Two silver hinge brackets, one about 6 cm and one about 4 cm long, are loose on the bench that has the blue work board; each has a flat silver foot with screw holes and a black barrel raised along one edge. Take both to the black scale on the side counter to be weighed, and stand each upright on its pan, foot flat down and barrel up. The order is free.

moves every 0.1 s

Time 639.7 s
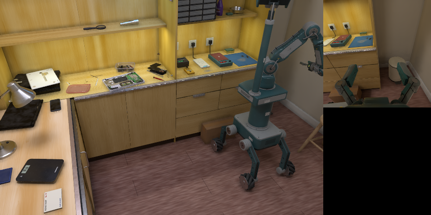C534 R790734760470507595595504530070

R499499500
B500495502
B501484508
B503468515
B504454521
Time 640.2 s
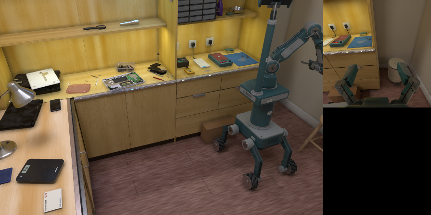C534 R796734766467507594595504532070

B505446525
B505444526
B505447525
B504456522
B503468517
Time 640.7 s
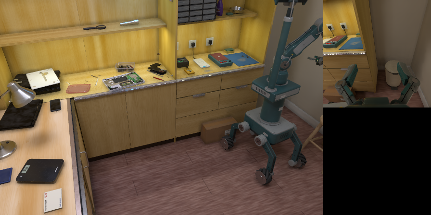C534 R819735788459507591591505541070

B502484509
hold
hold
hold
hold
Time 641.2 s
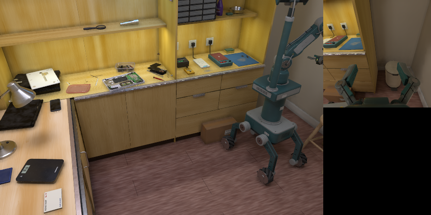C534 R818734789458507591591504542070

hold
hold
hold
hold
hold
hold
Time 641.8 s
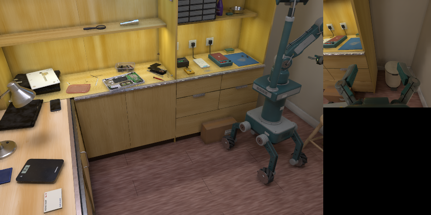C534 R819734790458507591591504542070

R487501508498498497460
R475503518495496493460
R466504525493495490460
R461506528493494489467
R457507531492493488500
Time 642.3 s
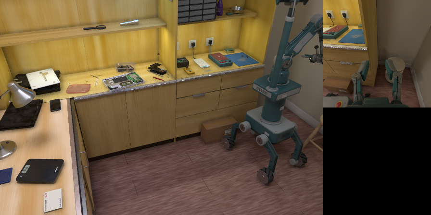C534 R806737800453520586588497548028

R456507531491493488500
R457506531491494488500
R457506531492494488500
R457506530492493488500
R457506530492493487500
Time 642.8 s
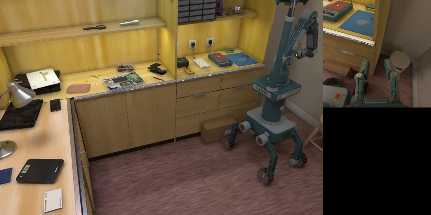C534 R782741818450544575579486560028

R458506531492493487500
R458506531491493488500
R458506531491494488500
R459506530492494488500
R458506531492493488500
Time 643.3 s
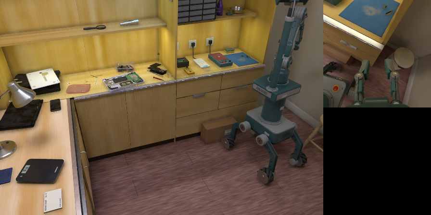C534 R759746835455566559566480573028

R458505532492493488500
R459505532492494488500
R459505531492494488500
R459505531492493489500
R458505532492493489500
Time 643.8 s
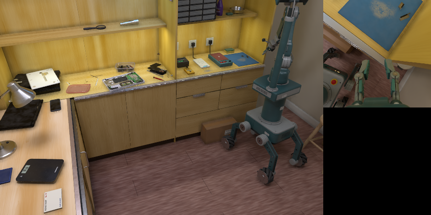C534 R736750852465584542551479584028

R460505531492494488500
R460505531493494488500
R461505531493494489500
R461505532492493489500
R463506535492493488500
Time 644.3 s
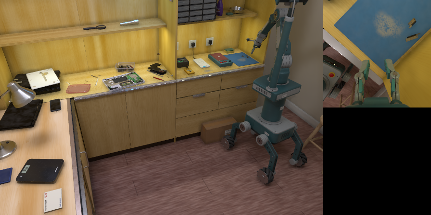C534 R714754870481595525535483592028

R467506538492494488500
R474507542492494488500
R483507546492494488500
R495507547492494489500
R505507546493493490500
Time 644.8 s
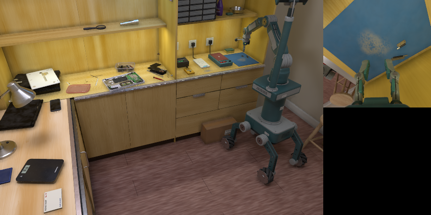C534 R702759894502600508521492597028

R514506541494494491500
R519505534495495491500
R520502526496496492500
R517501519497497494500
R510500511498498497500
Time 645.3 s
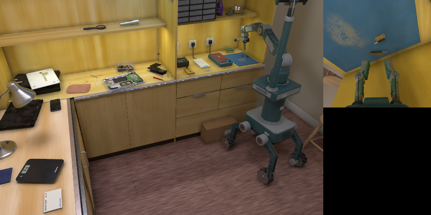C534 R711762911516599499512499599028

R504500503
hold
hold
hold
hold
R500497499
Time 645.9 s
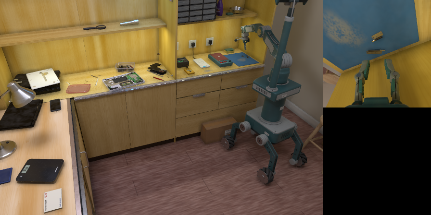C534 R712762912517598498511500599028

R501496499
hold
hold
hold
R504512498500499498536
R507527498500499496500
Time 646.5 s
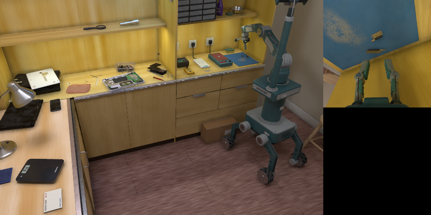C534 R713763911518598498510500599031

R509535498500499496500
R509533498500498496500
R508528498500498496500
R506521498500499497500
R504510499
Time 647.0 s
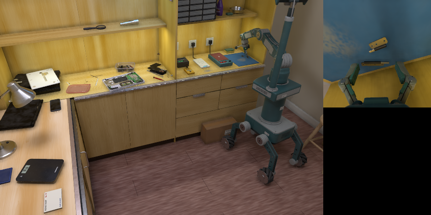C534 R717781911525597498508500600064

hold
hold
hold
R500500499
R499502499500499500500
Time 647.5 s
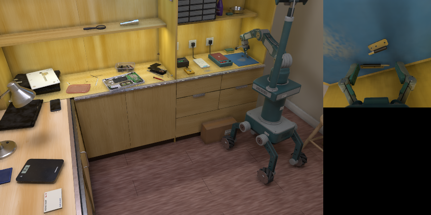C534 R717782911526597498508500600064

R499503499
R499504499500499499500
R500503499
R500502499
R500501499
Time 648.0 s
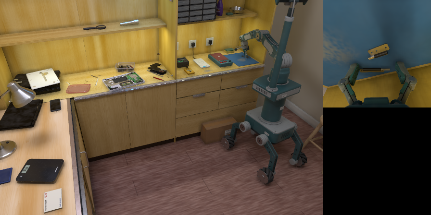C534 R717784911526596498506500600065

R500498499
hold
hold
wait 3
R501496499
R501494499
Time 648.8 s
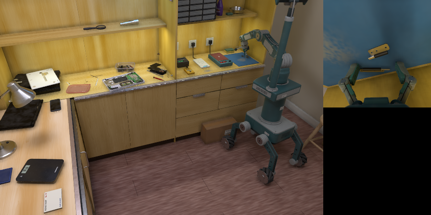C534 R717783911526596498506500600064

hold
hold
hold
R500498499500500500485
hold
hold
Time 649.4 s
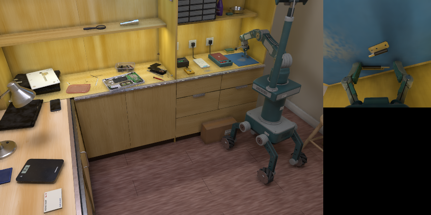C534 R717783911526596498506500600052

hold
R500492499
R500480498
R499468496501497500500
R498462492501493499500
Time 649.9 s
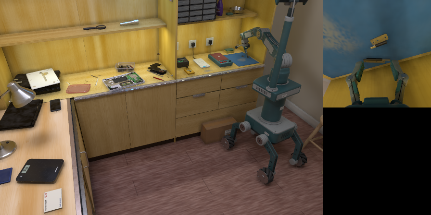C534 R717775910527596499505500600049

R495462487501489498500
R493465482501485498500
R491471478501483497500
R489476474501482497500
R487481470501482497500
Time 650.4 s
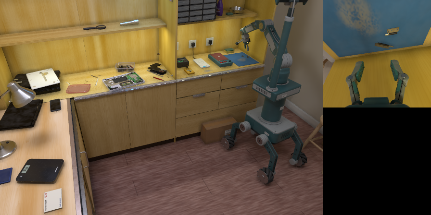C534 R712759900530595509476498597049

R486485468502482497500
R486488468502483497500
R486489468501483497500
R485490467501482497500
R486490467501482498500
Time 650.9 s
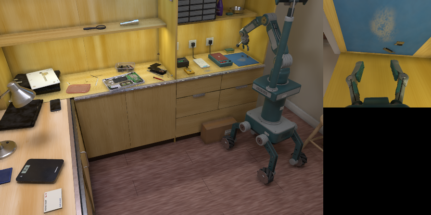C534 R704753883530593523445497583049

R486490467501483498500
R486490467501483497500
R487491469501483497500
R488491473501485498500
R492494481501490498500
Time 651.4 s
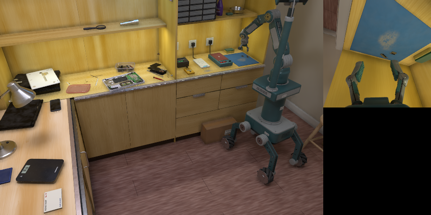C534 R697748867525591534421499562049

R497497491500495499500
hold
hold
hold
R501498499
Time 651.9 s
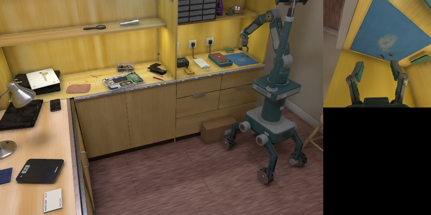C534 R696748864524591535419500558049

R504501505500504501515
R509507515500511501500
R514511522499516501500
R515513525499518502500
R515513526499519502500
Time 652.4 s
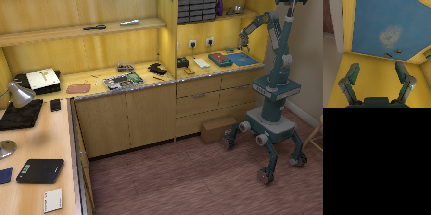C534 R701753874530592527436499577064

R515513526500519501500
R516513526500519501500
R515514525500518502500
R515514526499518502500
R515514526499519501500
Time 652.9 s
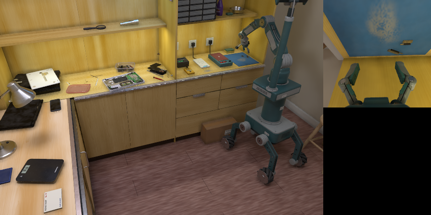C534 R709761889535593513467499594064

R515514525500519501500
R515515525500518501500
R514515525500518502500
R513516524500519502500
R513518523500518501500
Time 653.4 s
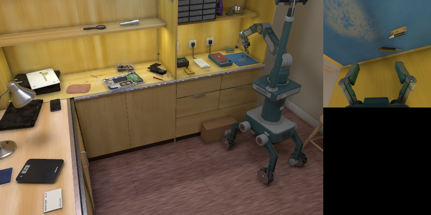C534 R717771903535594500502500600064

R513520523499515501500
R511520519500511501500
R508519512
R503513506
R501505502
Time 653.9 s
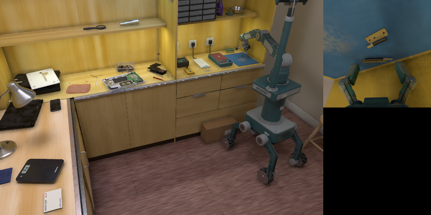C534 R721781910534594495515500599064

hold
hold
hold
R500501500
R500503501
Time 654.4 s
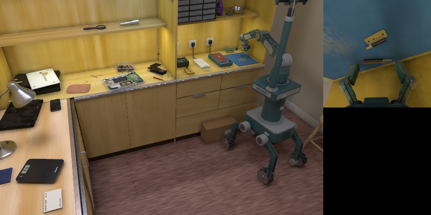C534 R721782910534594495515500599064

R500504500
R500503500500499500500
R500502500
R500501500
R500501499
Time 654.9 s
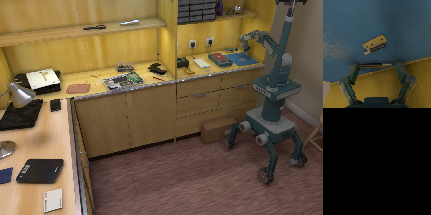C534 R721784911534594495514500599064

R500502499
R500502499
R500498499
hold
hold
hold
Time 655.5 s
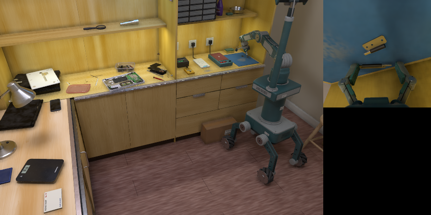C534 R721784911534594495514500599064

hold
hold
R500496499
R500494499
hold
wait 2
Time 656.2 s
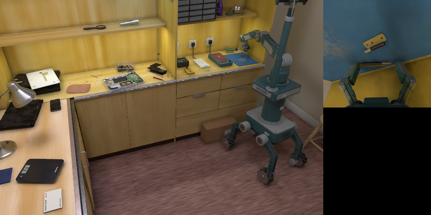C534 R720783911534594495514500599064

R501499499500500500485
hold
hold
R500498499
R500492498500500500494
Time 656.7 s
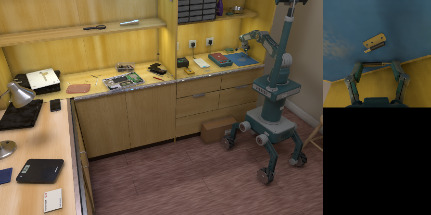C534 R721783911534594495514500599052

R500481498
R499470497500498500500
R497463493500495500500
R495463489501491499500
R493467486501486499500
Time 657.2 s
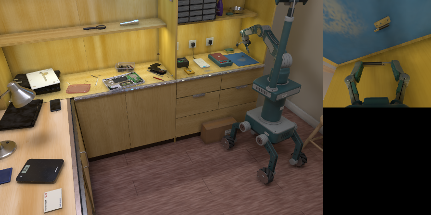C534 R719766908535594500504499600052

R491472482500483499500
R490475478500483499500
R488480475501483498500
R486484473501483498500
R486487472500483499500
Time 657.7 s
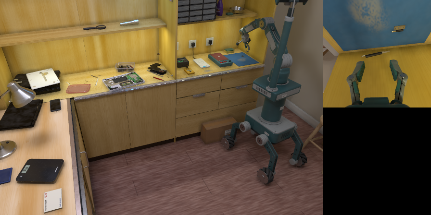C534 R712756895535593512471498596046

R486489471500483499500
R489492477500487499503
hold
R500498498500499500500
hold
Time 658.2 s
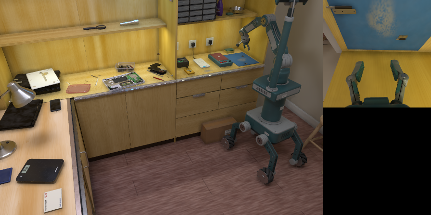C534 R708753888534592518457499590049

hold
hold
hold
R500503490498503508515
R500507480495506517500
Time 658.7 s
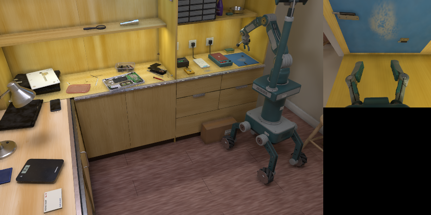C534 R708755885527595515460497591054

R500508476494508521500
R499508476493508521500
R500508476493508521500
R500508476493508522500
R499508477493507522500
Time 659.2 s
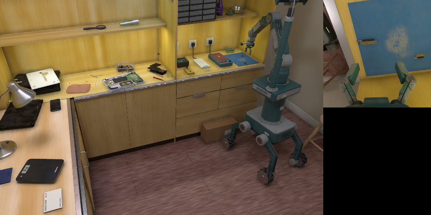C534 R708760873490599501475497597064

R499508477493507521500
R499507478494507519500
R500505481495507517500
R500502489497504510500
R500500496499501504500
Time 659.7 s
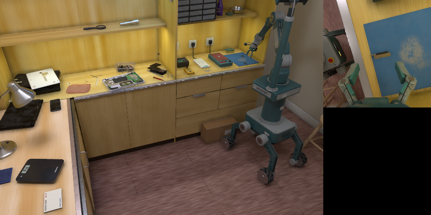C534 R707763864463593495486500599064

hold
hold
R500506500502498490503
R499513500504496481500
R497515501505495477500
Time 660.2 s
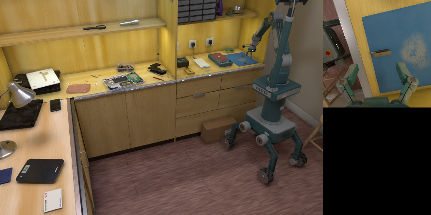C534 R707768864480598497482499598067

R497514501505495477500
R497514502505495477500
R498514502505495477500
R499515501506495477500
R499515501506496477500
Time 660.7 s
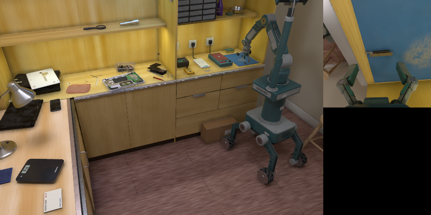C534 R706776865522597507472500596067

R499515501504497483500
R499513501503498491500
R500507500
R500502499
R501499499500500499500
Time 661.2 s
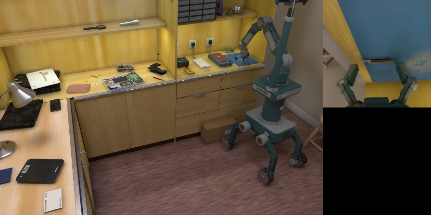C534 R705781866534594511470500595067

hold
hold
hold
R500501500
R499504500
R499505500
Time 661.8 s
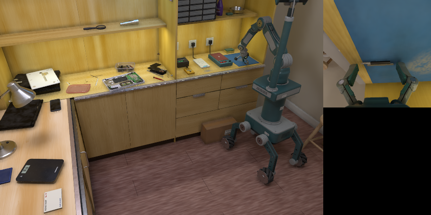C534 R705783866534593510470500595067

R500503500
R500501500
R500501499
R501502499
R501498499
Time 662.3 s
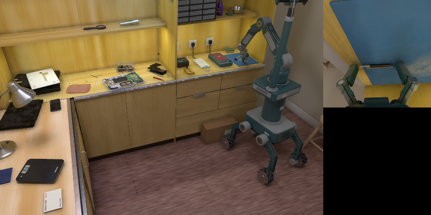C534 R704784866534593511470500595068

hold
hold
hold
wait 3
R500496499
hold
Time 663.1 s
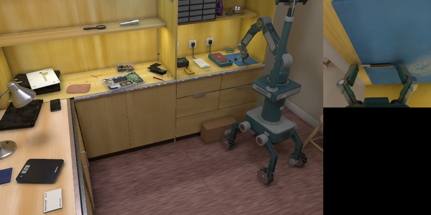C534 R704783866534593510470500595067

hold
R501499500
hold
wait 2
R501498499500500501490
hold
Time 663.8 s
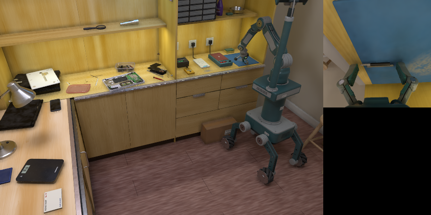C534 R704783866534593510470500595064

hold
hold
hold
hold
R501497500
R501493500
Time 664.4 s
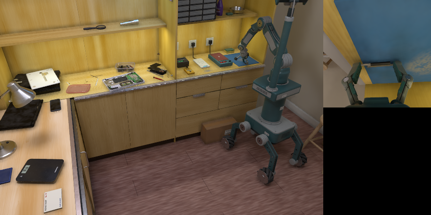C534 R705782866534594510470500595057

R501488500499504505500
R500486500497509511500
R500489501497511514500
R500494501498509512500
R501498500
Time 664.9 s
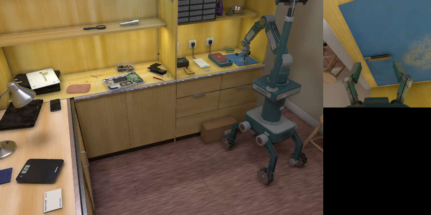C534 R704778866517598503484500599057

R501499499500501502500
hold
hold
R502500499501493501511
R503503499502487502500
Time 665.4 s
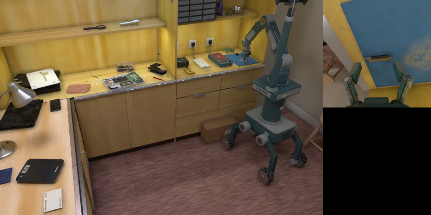C534 R705779866515599505477499597061

R502508499502491501500
R501511500501497500500
R501508499
hold
hold
hold
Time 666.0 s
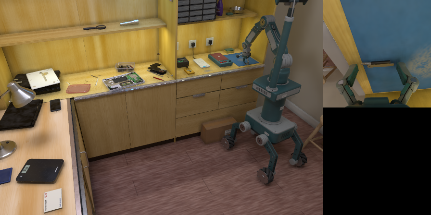C534 R705782866515599507472497596068

R500500499
R500502499
R500503500500499501500
R500502500
R501501499500500500500
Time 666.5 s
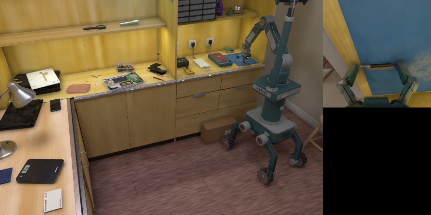C534 R705784866514599507471497596068

R501501499
R501502499
R501499499
R501498499
hold
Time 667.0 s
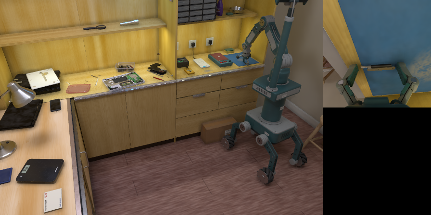C534 R705784866514599507472497596068

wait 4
R500497500
R500496500
hold
hold
hold
R501498499500500500489
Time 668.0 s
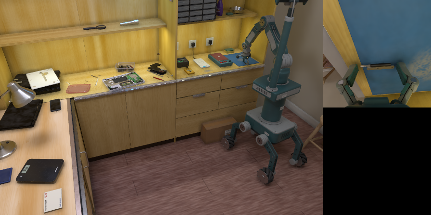C534 R705784866514599507472497596068

hold
hold
hold
R500500499500500500495
hold
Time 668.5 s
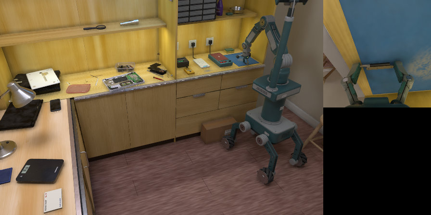C534 R705784866514599507472497596059

hold
R501497499
R501494499499501501500
R500489500498504506500
R500487501496508511500
